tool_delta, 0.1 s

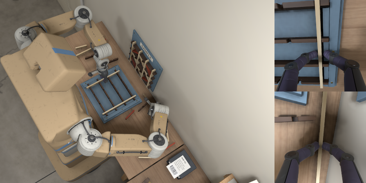R 268 1560 497, 13 94 32, 74 -31 59, 2, tips 0 -9 145, 0 9 146. L -49 1543 677, 3 100 -3, -54 5 84, 12, tips 0 15 146, 0 -13 146. Base. Camera 2444, 10 93 36, 99 -10 0

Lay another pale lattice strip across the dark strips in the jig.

R504504482500501498498t500520489i500471483 L501505485500500500503t500503500i500500500 B500500500
